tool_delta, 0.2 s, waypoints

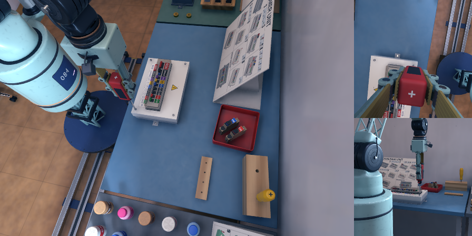R -239 579 371, 0 100 -2, -98 1 20, 41. Camera 794, -9 91 41, 100 10 0

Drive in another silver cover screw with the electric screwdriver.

R500501504500500500491
